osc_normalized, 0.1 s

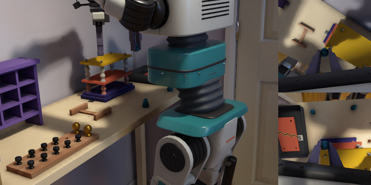R 461 -203 207, -1 0 -100, 3 100 0, 25. L 471 6 222, -1 0 -100, 74 -67 -1, 26. Base. Camera -673 1049 510, 64 -71 -29, -75 -66 -4

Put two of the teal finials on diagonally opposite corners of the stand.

[0.081, 0.011, 0.049, -0.010, -0.002, 0.190, 1.00, 0.117, -0.006, 0.053, 0.001, 0.001, 0.303, 0.99, 0.000, 0.000, 0.000]
